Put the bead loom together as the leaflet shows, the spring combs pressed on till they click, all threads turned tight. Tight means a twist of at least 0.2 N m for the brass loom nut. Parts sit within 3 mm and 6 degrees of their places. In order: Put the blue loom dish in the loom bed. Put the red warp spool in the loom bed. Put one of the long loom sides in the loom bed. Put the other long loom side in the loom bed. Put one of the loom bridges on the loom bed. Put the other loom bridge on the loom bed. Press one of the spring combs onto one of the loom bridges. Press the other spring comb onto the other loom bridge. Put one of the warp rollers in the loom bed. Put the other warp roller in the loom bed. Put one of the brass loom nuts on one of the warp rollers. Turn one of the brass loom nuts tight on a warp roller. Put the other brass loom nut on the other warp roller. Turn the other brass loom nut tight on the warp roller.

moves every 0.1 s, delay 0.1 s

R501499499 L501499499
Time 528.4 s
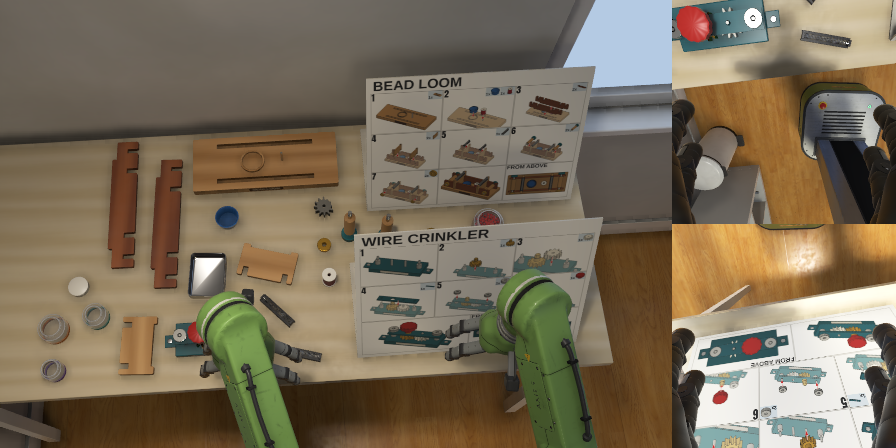C568 R569806323500600500400500508126t518426647i518574647m482574647r482426647e590771254 L470814318500600500600500492126t518574647i518426647m482426647r482574647e494777250

hold
R503500499501502500500
R506500501503504499500
R509500502505507499500e502504495
R512499504507510499500e504503493
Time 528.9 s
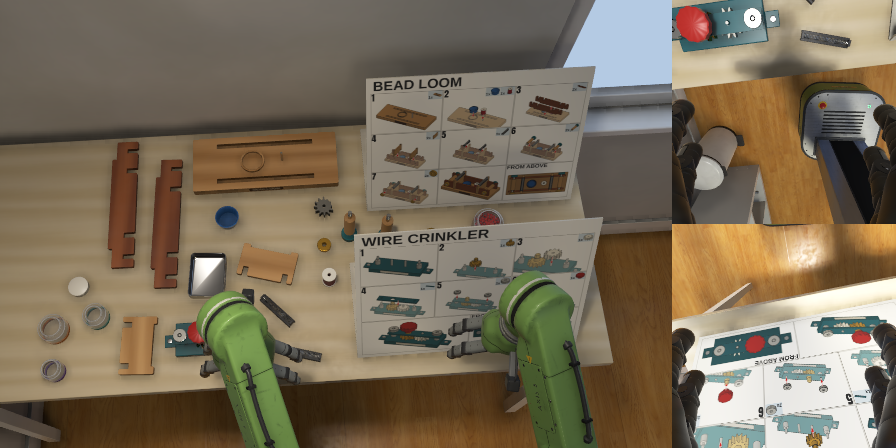C568 R571806324501600503401501513126t518426647i518574647m482574647r482426647e590772253 L470814318500600500600500492126t518574647i518426647m482426647r482574647e494777250

R515498506509514499500e504504490
R517497508511516499500e505507488
R517494510514518501500e505508486
R517491512517521503500e506508484
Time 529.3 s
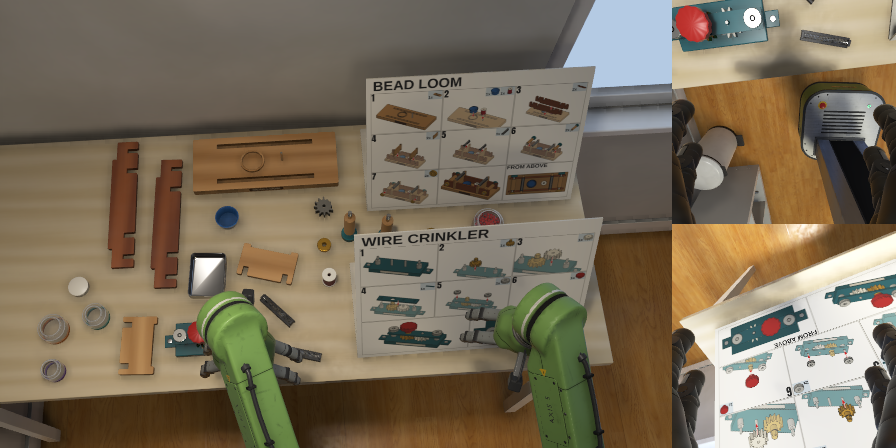C568 R577805328504598518406497534126t518426647i518574647m482574647r482426647e592775248 L470814318500600500600500492126t518574647i518426647m482426647r482574647e494778250

R517488514519523505500e506508482 L500499499
R516484515521524508500e506508481
R513479516523524512500e506508480
R511473516524524516500e506508479
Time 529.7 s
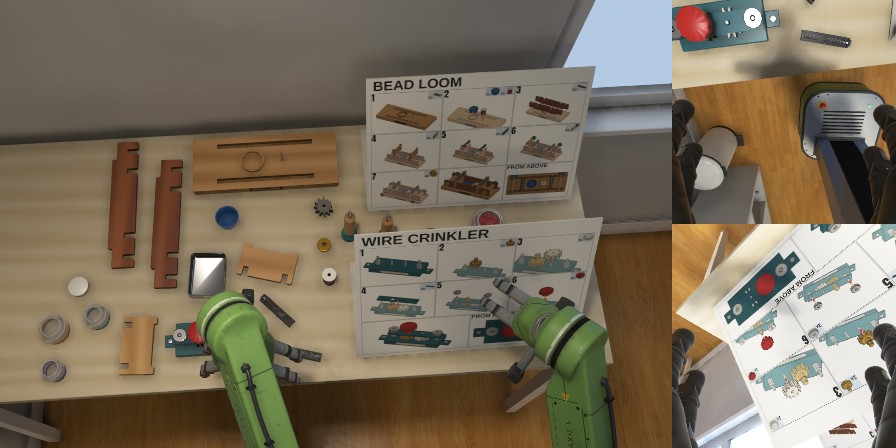C568 R584798336504590544424474560126t518426647i518574647m482574647r482426647e595778241 L470814318500600500600500492126t518574647i518426647m482426647r482574647e494778250

R509467514525524519500e505506479
R507463512525523521500e505505478
R504460510524520523500e504504478
R503458507523517525500e504503480
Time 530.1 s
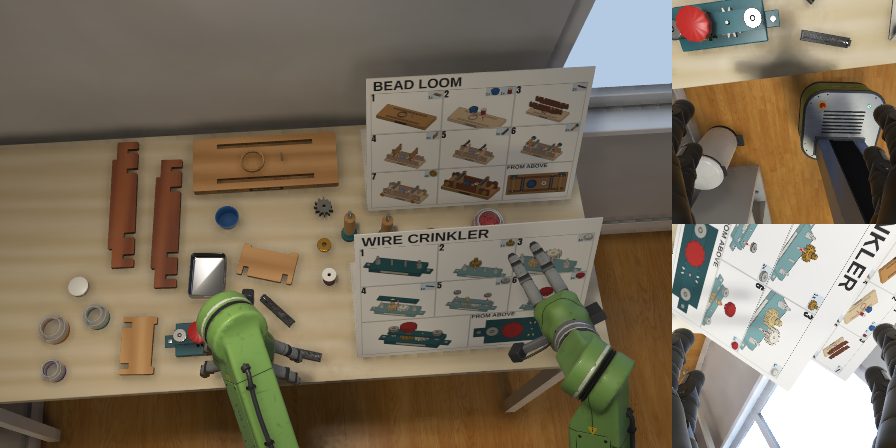C568 R586783342499570571458435563126t518426647i518574647m482574647r482426647e597780232 L470814318500600500600500492126t518574647i518426647m482426647r482574647e494778250

R503457504521515525500e503503481
R502459501519513524500e502502482
R501462498517510522500e502501484
R501467497514507519500e501501486
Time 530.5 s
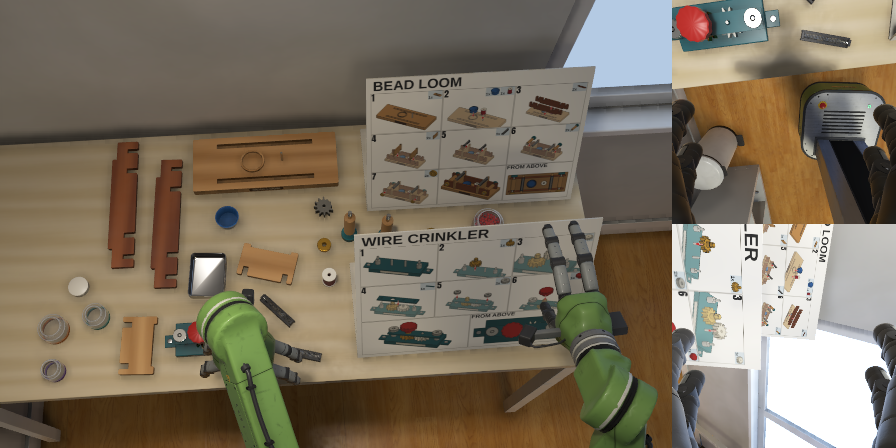C568 R587766344494547588495412547126t518426647i518574647m482574647r482426647e598780225 L470814318500600500600500492126t518574647i518426647m482426647r482574647e494778250

R501473496511505516500e501501489
R501481497508503512500e501501492
R501488497505502507500
hold
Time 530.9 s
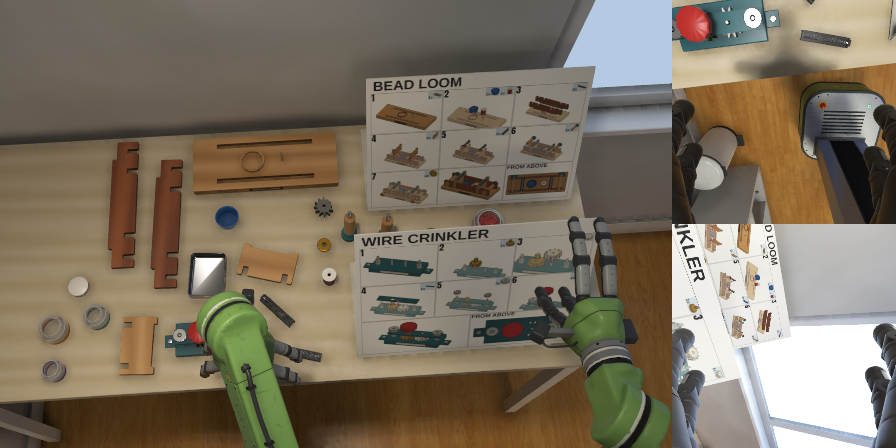C568 R587757343492535593514408536126t518426647i518574647m482574647r482426647e598780222 L470814318500600500600500492126t518574647i518426647m482426647r482574647e494778250

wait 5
R500499498
hold
R501499498
hold
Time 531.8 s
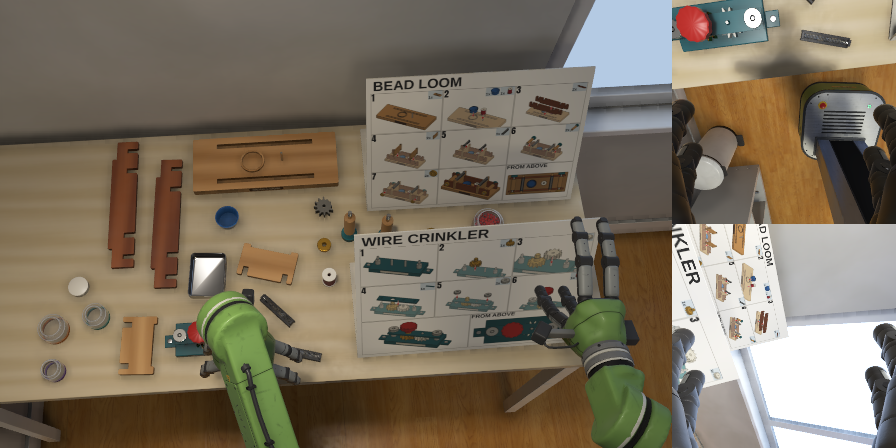C568 R587756343492534594514407535126t518426647i518574647m482574647r482426647e598780222 L470814318500600500600500492126t518574647i518426647m482426647r482574647e494778250

hold
L500505506t500497500i500503500m500503500r500497500
L499511514t500492500i500509500m500509500r500491500
L499516521t500488500i500512500m500512500r500488500
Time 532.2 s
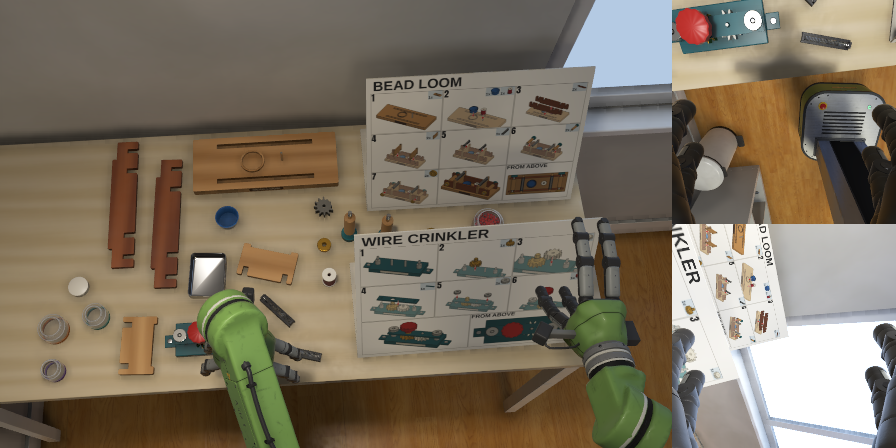C568 R587756342492534594514407535126t518426647i518574647m482574647r482426647e598780222 L470816321500600500600500492124t518570647i518430647m482430647r482570647e493779253

L499518524t500490500i500511500m500511500r500489500
L499517523t500493500i500511500m500511500r500489500e496506516
L501515518t500494500i500511500m500511500r500489500
R500499498 L511512509501504498500t500495500i500511500m500511500r500489500
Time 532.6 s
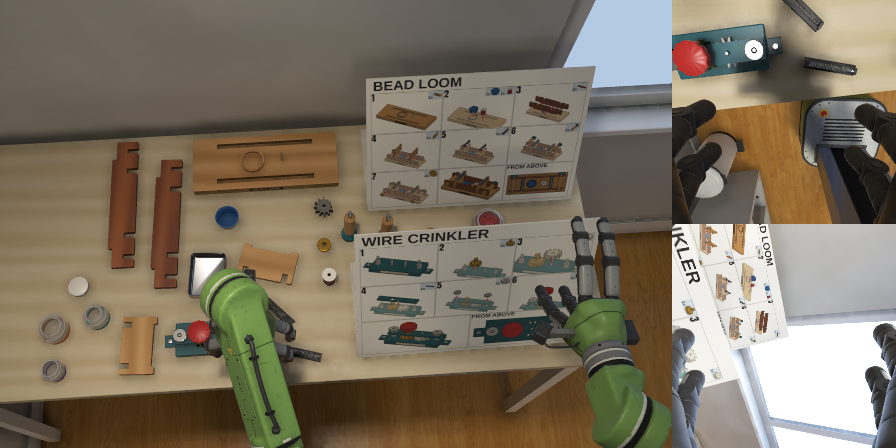C568 R587756343492534594514407535126t518426647i518574647m482574647r482426647e598780222 L469823331500600499600500492097t518558647i518445647m482445647r482555647e491781260

L523511500500507496500t500494500i500511500m500511500r500489500
L535513496499511494500t500493500i500511500m500511500r500489500
L542516496499514493500t500492500i500511500m500511500r500489500
L546518496498515492500t500491500i500512500m500512500r500488500
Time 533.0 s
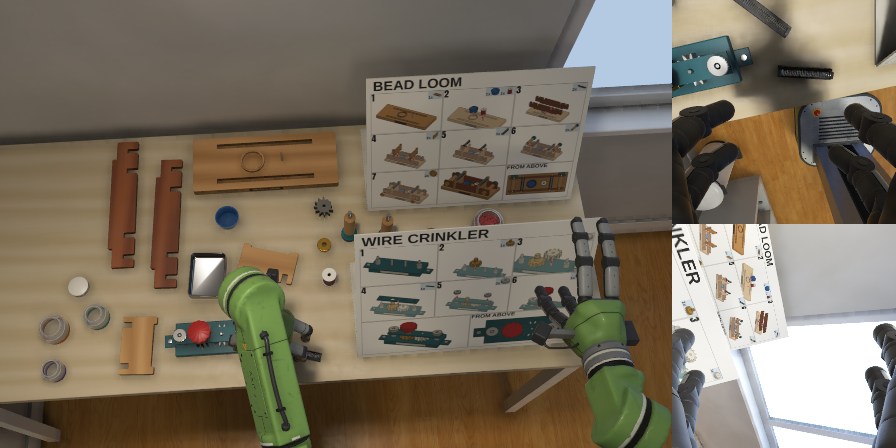C568 R587756342492534594514407535126t518426647i518574647m482574647r482426647e598780222 L482829330507600497597492477075t518549647i518459647m482459647r482541647e494783259

Re500499500 L545518496498514492500t500491500i500512500m500512500r500488500e508509498
L539516497498513492500t500491500i500512500m500512500r500488500
L529512497499510494500t500490500i500513500m500513500r500487500
L516506498500505496500t500488500i500513500m500513500r500487500
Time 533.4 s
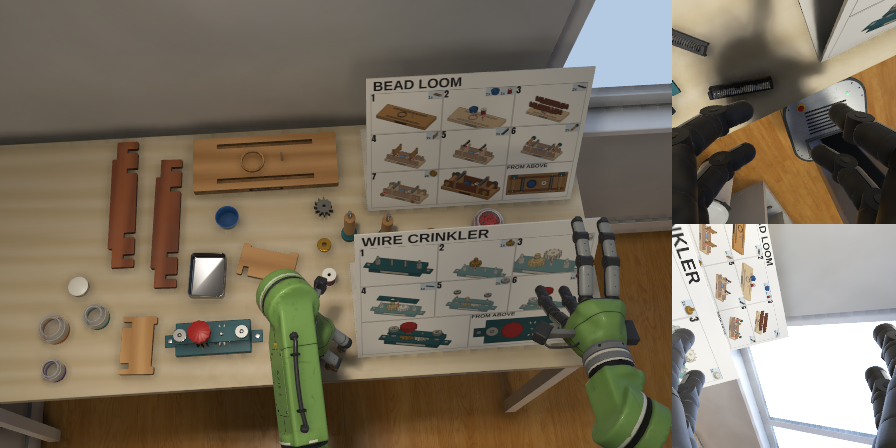C568 R587756343492534594514407535126t518426647i518574647m482574647r482426647e598780222 L498836329516598492590482461048t518537647i518473647m482473647r482526647e497786258

Lt500488500i500506500m500506500r500494500
Lt500487500i500505500m500505500r500495500
Lt500493499i500502499m500502499r500497499
L500499499t500491497i500516495m500516495r500484495
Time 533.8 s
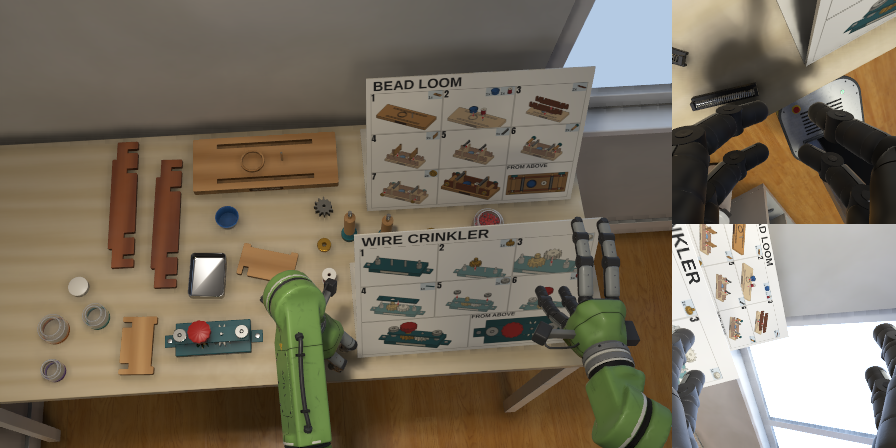C568 R587756343492534594514407535126t518426647i518574647m482574647r482426647e598780222 L500836329517598492590481460025t518522647i518481647m482481647r482518647e497786258

Lt500497500i500502500m500502500r500499500
Lt500495499i500506498m500506498r500494498 B501502500
Lt500485495i500517492m500517492r500483492 B504508500
Lt500499500i500495501m500495501r500505501 B508516499
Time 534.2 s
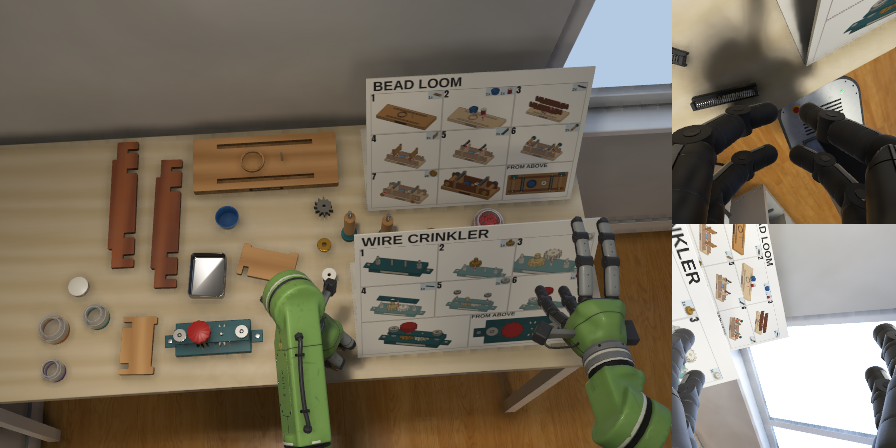C568 R587756343492534594514407535126t518426647i518574647m482574647r482426647e597780222 L499836329517598493590481460004t518513644i518493643m482493643r482507643e496786259

Lt500504503 B513526498
B517535498
Lt500502501 B521543498
Lr500501501 B524549497
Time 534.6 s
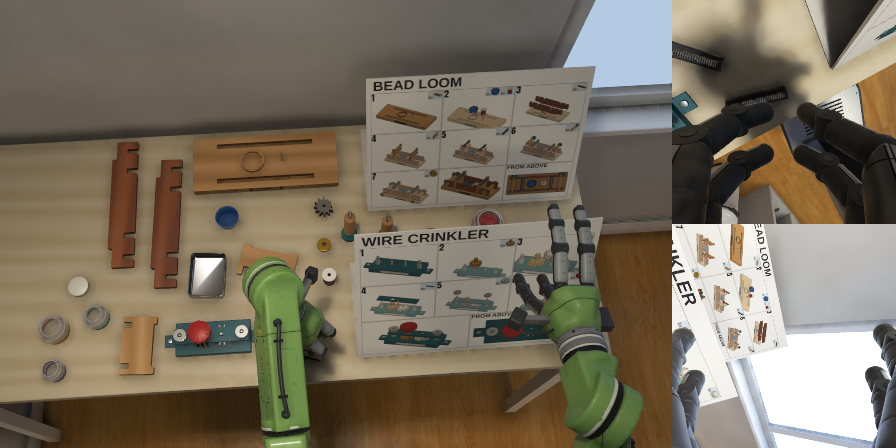C568 R575756350492534594514407535126t518426647i518574647m482574647r482426647e585780230 L487836337517598493589481459017t518517647i518484646m482484646r482517646e483786266

B527554497
B529559497
B530562497
B532565496
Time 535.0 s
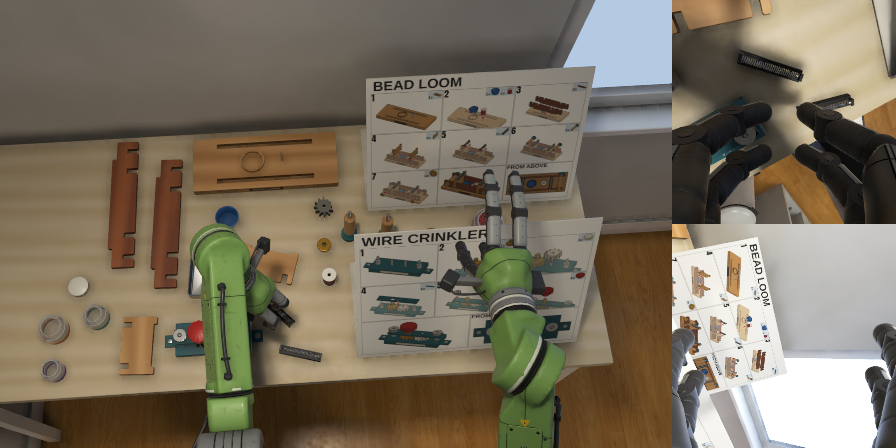C568 R553756364493534594515407535126t518426647i518574647m482574647r482426647e562780243 L466836351517598492589481458018t518516647i518483646m482483646r482517647e461786281

B532565496
B532565496
B531563496
B530561496
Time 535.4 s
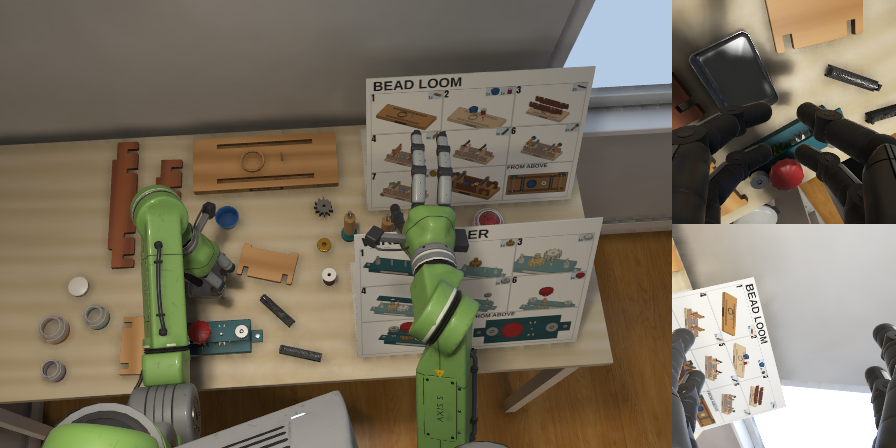C568 R529756379494534594515407535126t518426647i518574647m482574647r482426647e537780258 L441837368517598492588481457018t518516647i518483646m482483646r482517647e436786297

B527556497
B525550498
B521543498
B518536498
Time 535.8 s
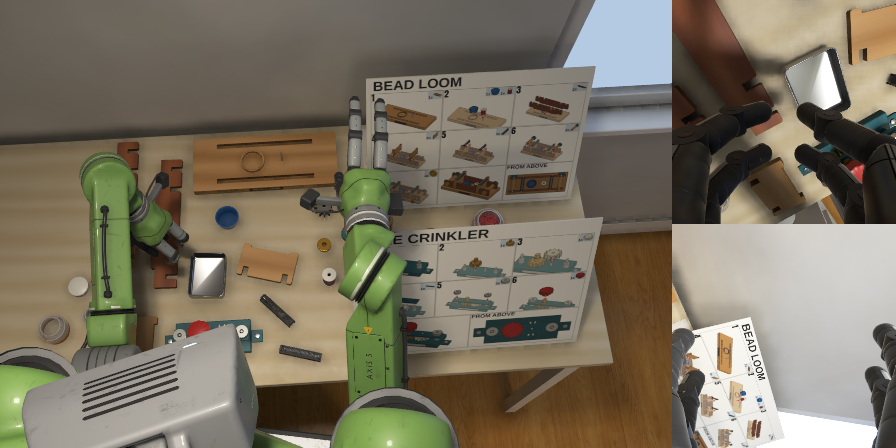C568 R509756392495534594515407535126t518426647i518574647m482574647r482426647e517780270 L422837381518598492588481457018t518516647i518483646m482483646r482517647e417786309

B514528498
B510519499
B505510499
hold
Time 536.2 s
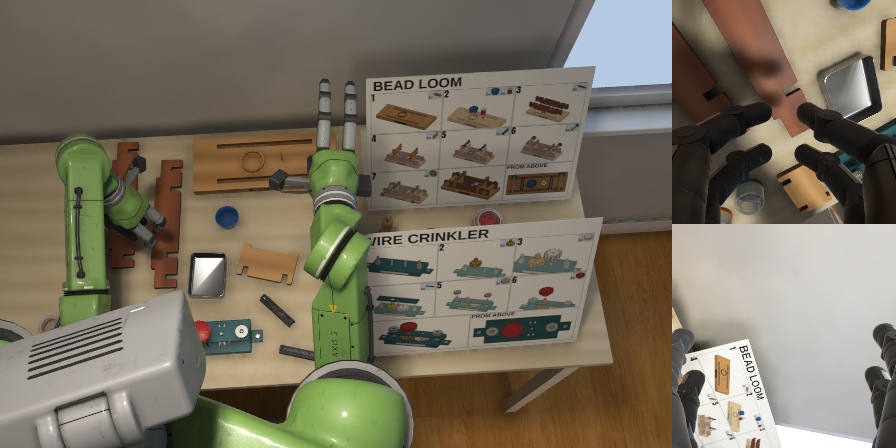C568 R502756397496535594515407535126t518426647i518574647m482574647r482426647e509780275 L414837387517598492588481456018t518516647i518483646m482483646r482517647e409786315

hold
hold
hold
hold
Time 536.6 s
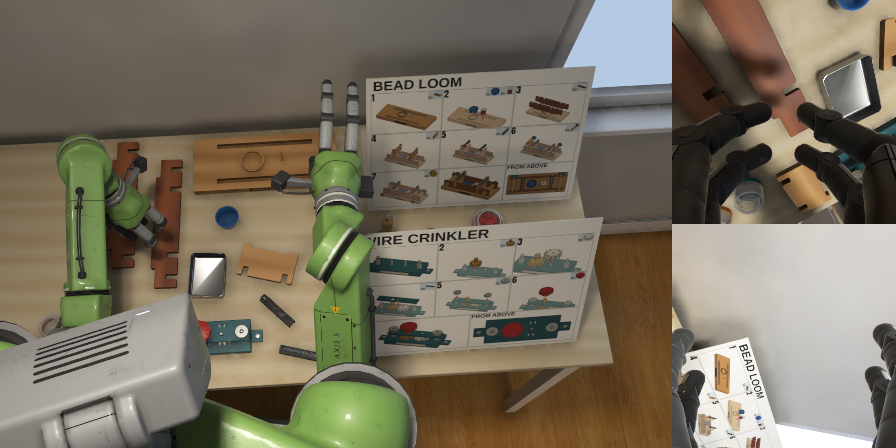C568 R503756396495534594515407535126t518426647i518574647m482574647r482426647e509780275 L415836386517598492588481456018t518516647i518483646m482483646r482517647e409786315

hold
hold
hold
hold
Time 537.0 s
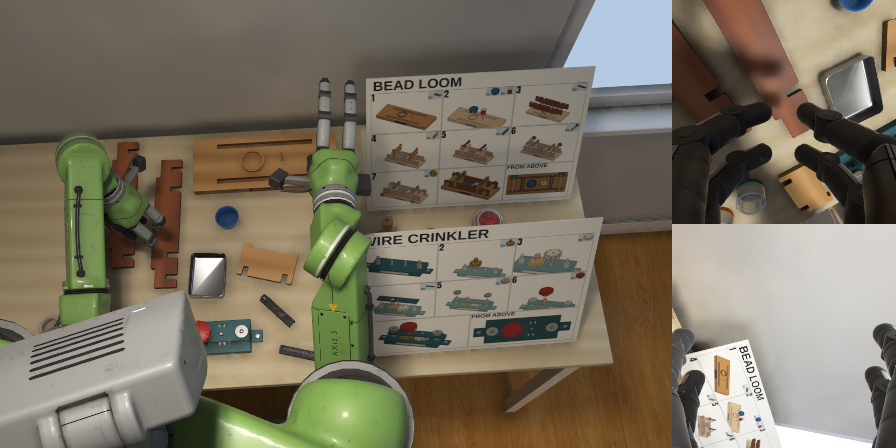C568 R502756397496534594515407535126t518426647i518574647m482574647r482426647e509780275 L415837386517598492588481456018t518516647i518483646m482483646r482517647e409786315

hold
L510498505
L521498511
L533497518
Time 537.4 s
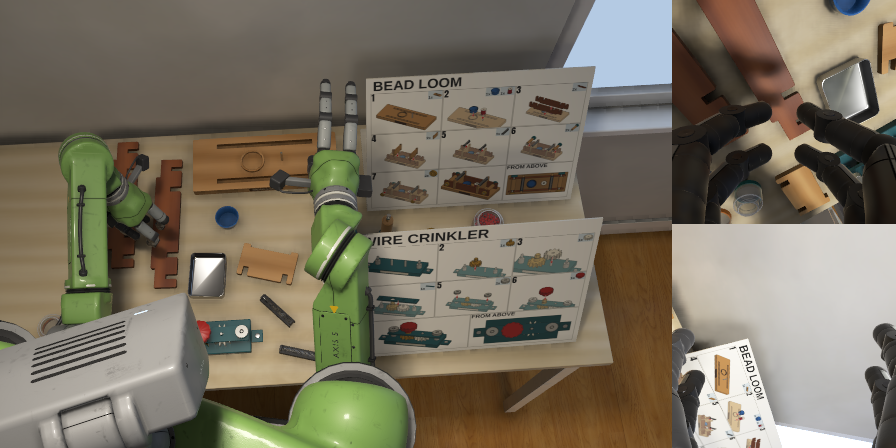C568 R503756396496534594515407535126t518426647i518574647m482574647r482426647e509780275 L419836388517598492588481456018t518516647i518483646m482483646r482517647e410786317

L540496521
L543495522
L543496522
L535504518
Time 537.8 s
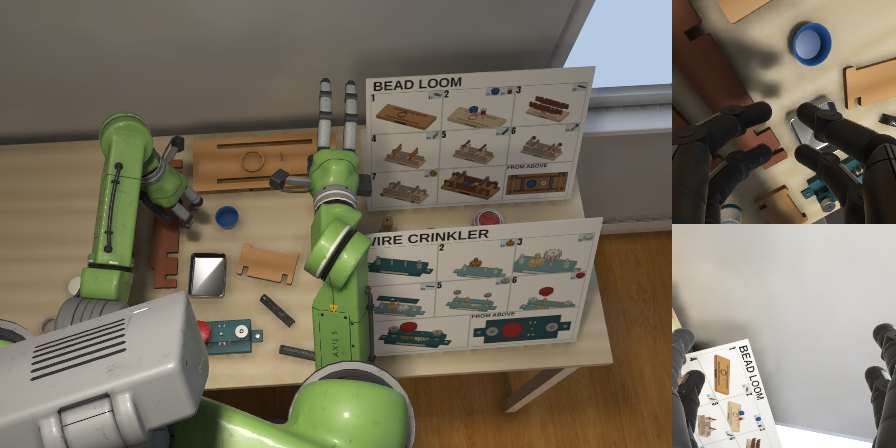C568 R503756397496534594515407535126t518426647i518574647m482574647r482426647e509780275 L436835398517598491588481456018t518516647i518483646m482483646r482517647e415783327

L525513512
L514519506
Re500500500 L505519502e502512502
L500512500
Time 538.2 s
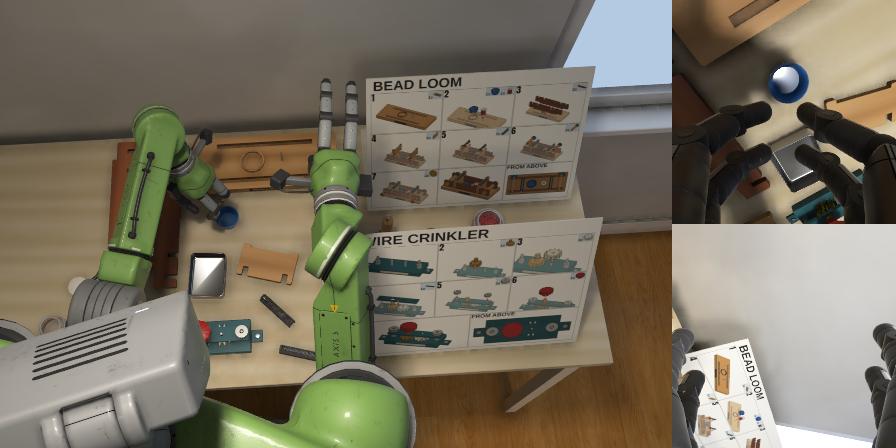C568 R503756397496534594515407535126t518426647i518574647m482574647r482426647e509780275 L443841401517598491588481456018t518517647i518483646m482483646r482517647e418785331

hold
hold
hold
hold
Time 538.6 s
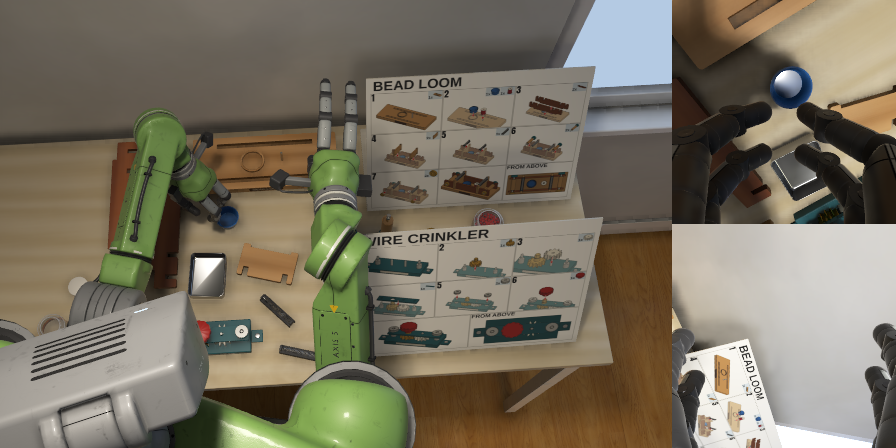C568 R503756396495534594515407535126t518426647i518574647m482574647r482426647e509780275 L443842401517598492588481456018t518517647i518483646m482483646r482517647e418786331

hold
L500500498
hold
L499499498
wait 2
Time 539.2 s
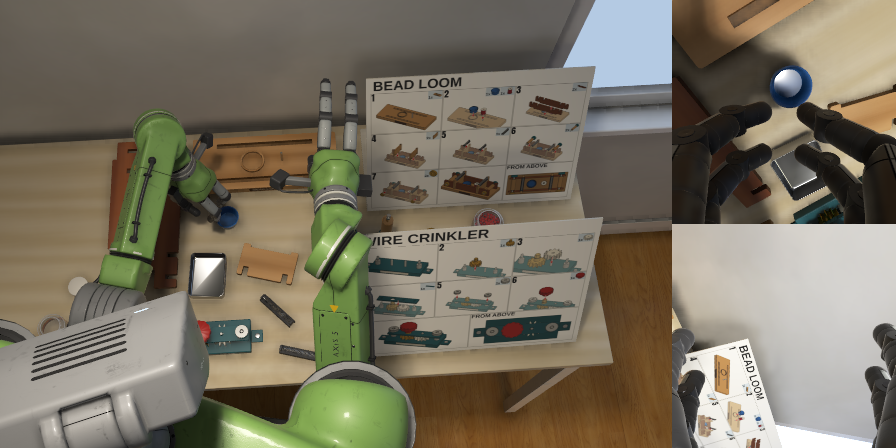C568 R503756396495534594515407535126t518426647i518574647m482574647r482426647e509780275 L443842401517598492588481456018t518517647i518483646m482483646r482517647e418786330

hold
L500510500500501500500
L500520500
L500526500
L500525500500500500500
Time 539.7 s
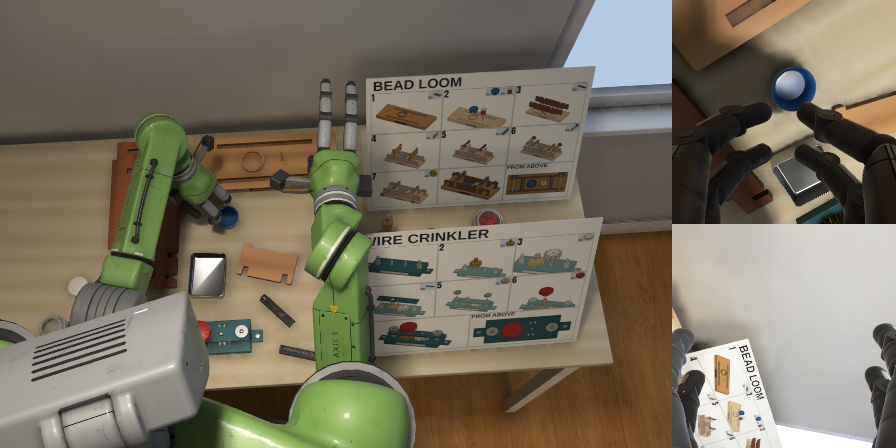C568 R503756396495534594515407535126t518426647i518574647m482574647r482426647e509780275 L443848401517598491588481456018t518517647i518483646m482483646r482517647e418788331

L499525499
L499522499
L500517499
L500511499
